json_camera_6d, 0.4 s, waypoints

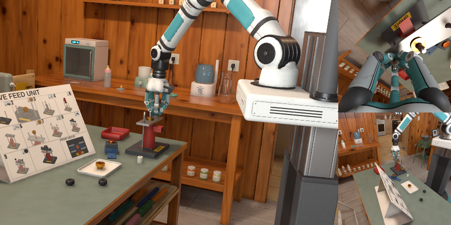R -55 -4 1858, -8 97 22, -94 -15 32, 14, tips 0 -14 147, 13 -5 146, 8 13 147, -8 13 147, -13 -5 146. Camera 565, 8 -97 -22
{"arm": {"position": [-0.055, -0.004, 1.858], "rotation": [-0.338, 0.178, -0.924, -0.938, -0.148, 0.315], "gripper": 0.014, "thumb": [0.000, -0.014, 0.147], "index": [0.013, -0.005, 0.146], "middle": [0.008, 0.013, 0.147], "ring": [-0.008, 0.013, 0.147], "little": [-0.013, -0.005, 0.146]}}

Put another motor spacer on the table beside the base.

{"arm": {"position": [-0.047, -0.060, 1.847], "rotation": [-0.339, 0.178, -0.924, -0.937, -0.148, 0.315], "gripper": 0.000, "thumb": [0.000, 0.004, 0.137], "index": [-0.006, 0.002, 0.132], "middle": [-0.005, -0.009, 0.131], "ring": [0.005, -0.008, 0.131], "little": [0.009, 0.003, 0.131]}}
